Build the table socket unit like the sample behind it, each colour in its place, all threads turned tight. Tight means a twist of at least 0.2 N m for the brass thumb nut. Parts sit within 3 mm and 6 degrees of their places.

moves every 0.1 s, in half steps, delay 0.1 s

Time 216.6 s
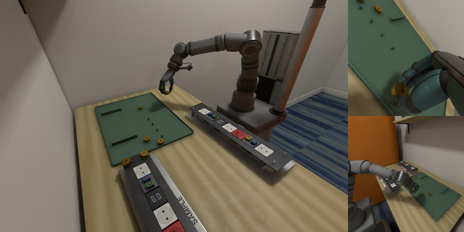C534 R496591443498600500423499437018t513522604i517552606m503553605e590534443

R637506446501456496500e603490499
R637502446500458498500
R637500446500458498500
R627500450500460498500
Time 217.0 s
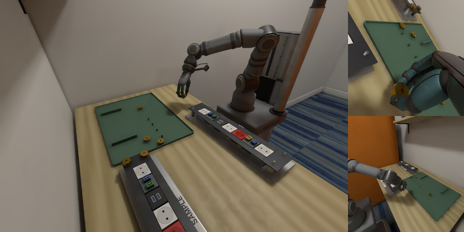C534 R520592434500600501442500419018t513522604i517552606m503553605e611532443

R610506457500464498500
R580510470500472500500
R548508482
hold
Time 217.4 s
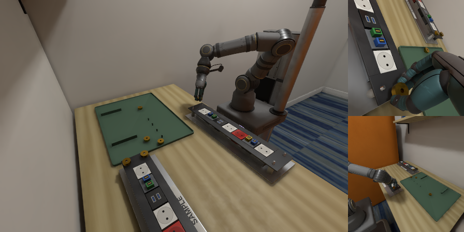C534 R536593428500600501456500410018t513522604i517552606m503553605e621535439

R508502497500496498500
hold
hold
hold
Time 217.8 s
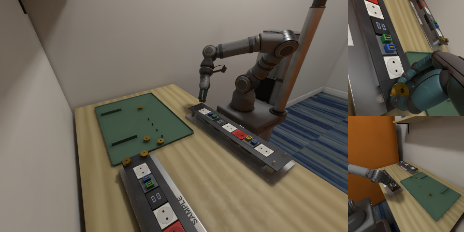C534 R539594426500600500460500408018t513522604i517552606m503553605e623536439

hold
hold
R496500501
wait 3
R496504501500500498500
R496508499501500496500
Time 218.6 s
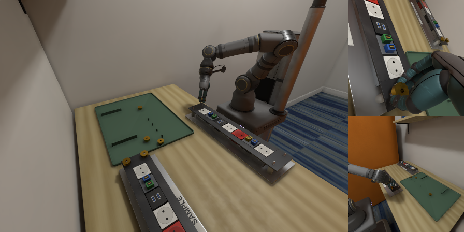C534 R539594426500600500460501408018t513522604i517552606m503553605e622536439

R496510499
R498510498
R498510500
R498510502
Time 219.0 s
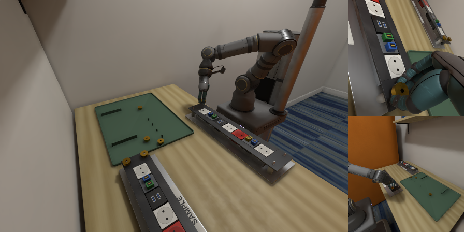C534 R538596426502600501460502408018t513522604i517552606m503553605e621535440

R498510502
R498510500
R498512500
Rt500513497i500490496
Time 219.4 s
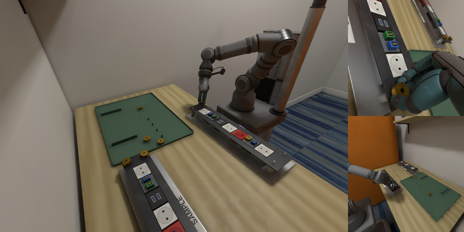C534 R538597426502600501460502408018t513522604i517553606m503553605e621535440

R498506502
hold
hold
hold
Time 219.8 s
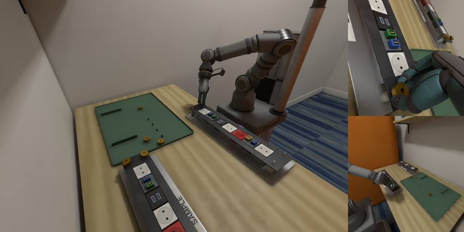C534 R538598426502600501460502408020t512522604i518553605m503554605e620535440

R498498502t501510498i499493498m500497499
Rt500503499i500497499m500499499
Rt500499500i500501500m500501500
R498498502500498500500t500499500i500501500m500501500
R498500502500486500500t500498500i500501500m500502500
R498502502498474500500t500497500i500502500m500502500
R498502502498464502500t500494500i500507500m500506500
R496502503498458502500t501491500i499512499m500510500
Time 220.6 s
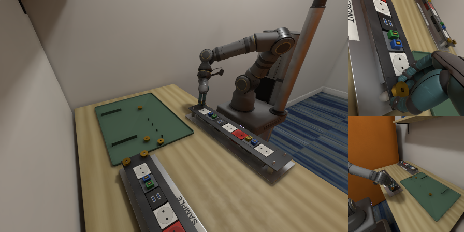C534 R538598426502600501468501405025t512519604i519556606m503557605e619534441

R496502503498456502500t501493500i499510500
R496502503498452502500t501496500i499505500
R498504500498442500500
R500502500498430500500e424472600
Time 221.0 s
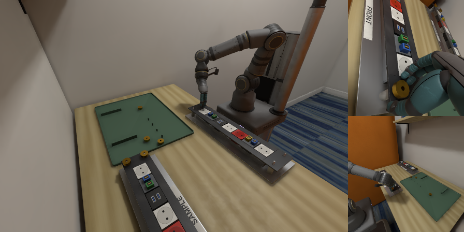C534 R538599427500600500492500400042t513512604i518567605m503566605e613530448

R500500500498420500500
R500496502498408500500e381500683
R496496501498398502500
R494500501498414502500
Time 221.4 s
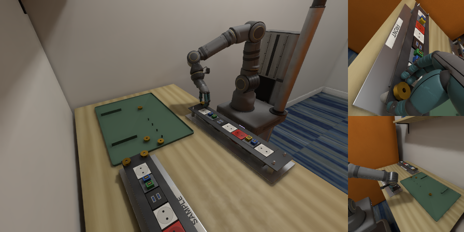C534 R539599426501600500536500407042t513512604i517566605m503566605e599527468

R492506501500444500500
hold
hold
hold
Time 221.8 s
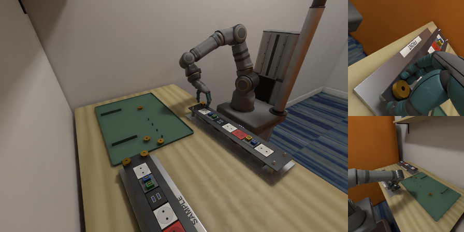C534 R538599427500600499563499423042t513512604i517566605m503566605e584532483

hold
R500500500
R509494492495500497500
R516490487493500495500
R525490490493500495500
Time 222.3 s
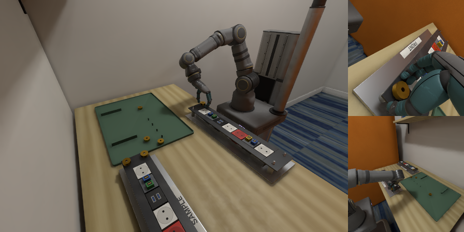C534 R539598426501600498564498423042t513512604i517566605m503566605e584532483

R527494493
R530498495
R529498489
R527500481t500503500
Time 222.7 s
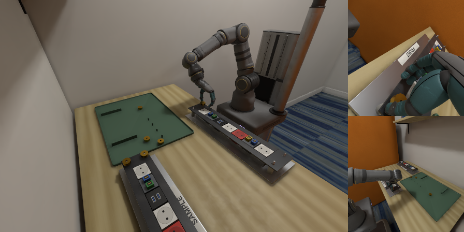C534 R543598425502600496564495423045t513508605i517566605m503566605e588530482

R522500472
R510500466t499506500
R498500462t497507500
R478500469t495507499
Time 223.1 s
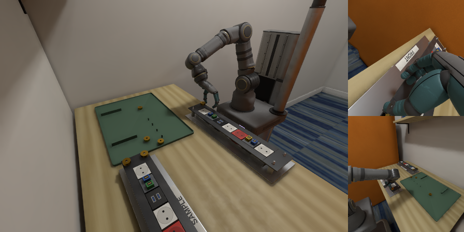C534 R546598421503600496563495423044t517510605i517566605m503566605e589529480

R466500477t493505499
R461502495t493501499
R463502510t494497500
R472502523t495494501
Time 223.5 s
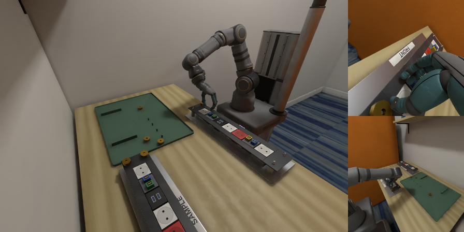C534 R542598418503600496564495423034t513520603i517566605m503566605e583532482

R481502530t497492501e497502507
R492502534t500490501e511496502
R504502534t503489501
R515500528t505490501
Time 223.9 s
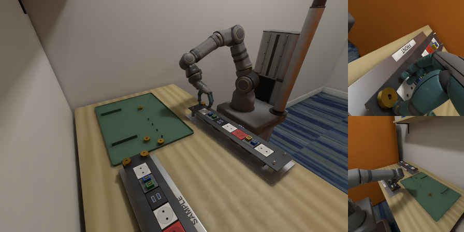C534 R539598422502600496564495423039t506515604i517566605m503566605e582533483

R526500520t508494501
R530500507t507499501
R530500495t505501500
R526500483t502504500
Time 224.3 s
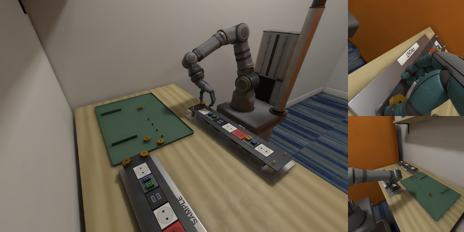C534 R543598424502600496564495423047t513506605i517566605m503566605e587531482

R520500474t501505500
R509500468t499506500
R496500464t498506500
R480500469t496507500
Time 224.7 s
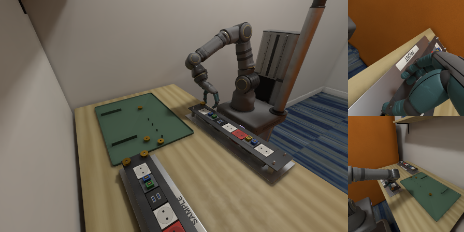C534 R546598421503600496563495423045t518508605i517566605m503566605e589529480

R468500477t493506499
R461502495t490503499
R461502511t490498499
R470502523t492495500e483508507
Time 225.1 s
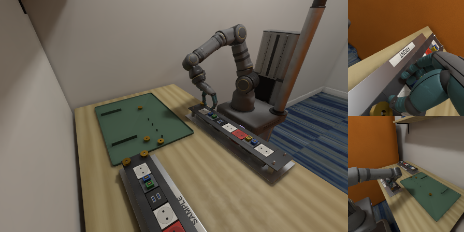C534 R542598418503600496564495423034t514520603i517566605m503566605e583532482

R479502530t495491501e497502505
R492502534t498489501
R502502534t502487501
R515500528t505489501
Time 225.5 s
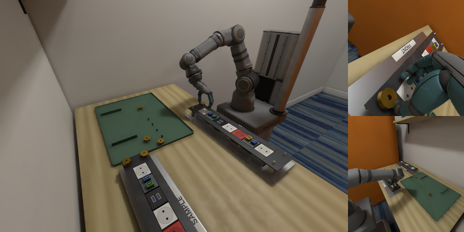C534 R539598421503600496564495423038t505516603i517566605m503566605e582532483

R524500520t508492501
R528500507t508497501
R530500497t506501501
R526500485t503504501
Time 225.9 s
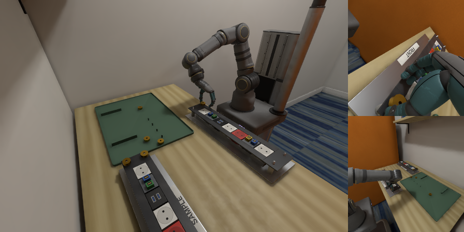C534 R543598424502600496564495423049t512505604i517566605m503566605e587530482

R520500476t501506500
R509500468t499506500
R496500462t498507500
R478500469t496506500
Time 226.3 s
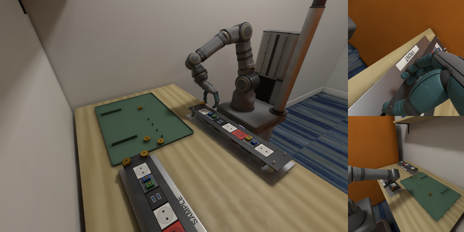C534 R546598421503600496563495423045t518509605i517566605m503566605e589529480

R466500477t493505499
R461502495t491502499
R461504511t491498499e469514507
R470504523t493494500
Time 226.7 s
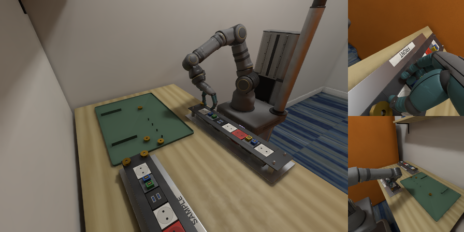C534 R542598418503600496564495423034t514520604i517566605m503566605e583532482

R479502530t495491501
R492502534t498488501
R502500534t501487501
R515500528t505488501
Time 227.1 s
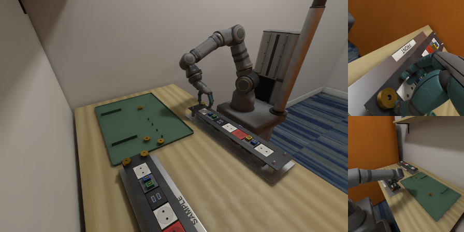C534 R539598421502600496564495423038t505516603i517566605m503566605e582532483

R524500520t508492501
R530500507t507497501
R530500497t506501501
R526502485t502505500
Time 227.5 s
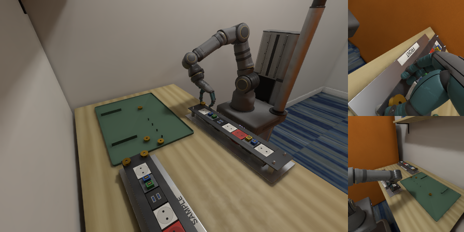C534 R543598424503600496564495423049t512505604i517566605m503566605e587530482

R520502476t500507500
R506500466t499506500
R496500462t497507500
R478500469t495506499
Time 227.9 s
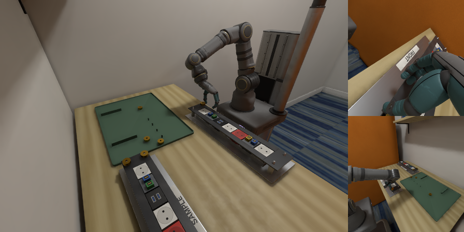C534 R546598420503600496564495423043t518511605i517566605m503566605e588530480

R466500479t493505499
R461502495t491501499
R461502509t492497500e469514507
R469502522t493494501
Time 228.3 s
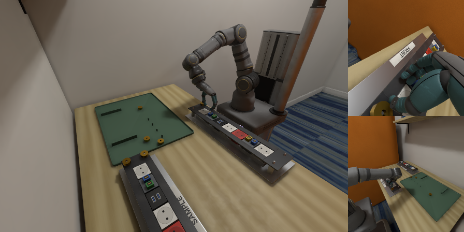C534 R542598418503600496564495423034t514520603i517566605m503566605e583532482

R479502530t496491501
R492502534t499490501
R500502535t502490501
R498504535505500503500t505491501
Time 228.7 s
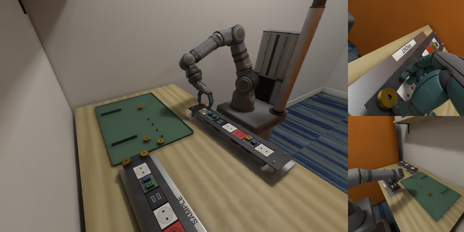C534 R539598422503600496564495423041t505513604i517566605m503566605e583532483

R491506532509500507500t507494501
R488504522t505499500
Rt503503500
hold
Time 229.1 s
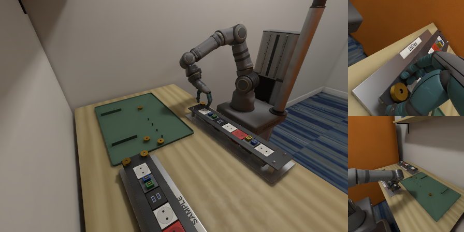C534 R538599426500600499564500423046t512508605i517566605m503566605e584532483

Rt501503500
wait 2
R507498493495500497500t500501500
R516494489493500493500
R523494490493500493500
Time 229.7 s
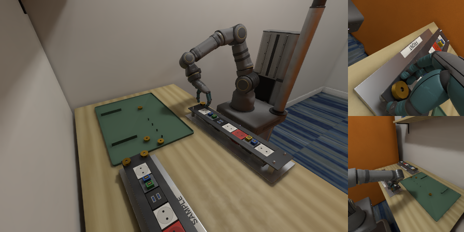C534 R538599426500600500564500423042t513511604i517566605m503566605e584532483

R527496493
R529498493e531486480
R529500489
R527500481
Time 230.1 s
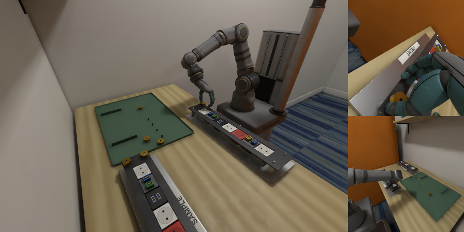C534 R543598425503600496564496423045t512509605i517566605m503566605e588530481

R522502472t500505500
R508502466t498505500
R498500462t497506500
R480500469t495507499
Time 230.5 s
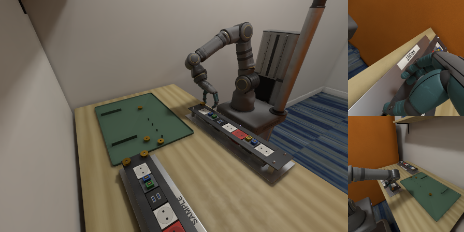C534 R546598422503600497564496423045t516509605i517566605m503566605e589529479

R466500477t492506499
R461500495t491502499
R461502511t492497500
R469502522t494494500
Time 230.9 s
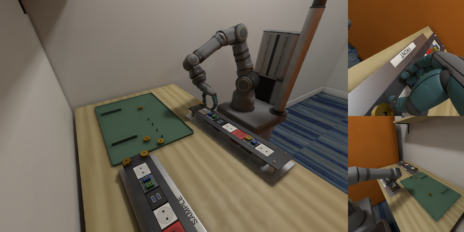C534 R543598418503600496564495423034t514520604i517566605m503566605e583532481

R481502530t497492501
R493500532t500491501e513496502
R503500532t503490501
R515500528t506491501
